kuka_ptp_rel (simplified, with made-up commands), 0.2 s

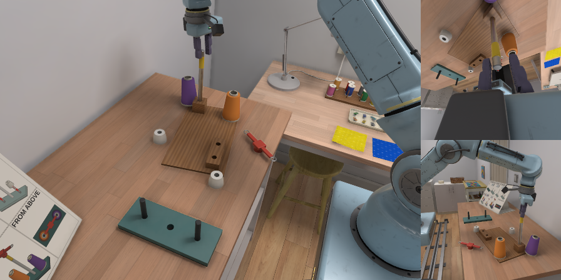R joints 36 51 23 62 -46 93 -23, 624 -273 208, -12 4 -99, -33 -94 0, 29. Torso joints 511. Camera 279 465 587, 28 -70 -65, -91 -41 6

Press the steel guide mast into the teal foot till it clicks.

PTP_REL {A1 0.29, A2 0.66, A3 -0.05, A4 1.21, A5 0.57, A6 -2.28, A7 1.09}
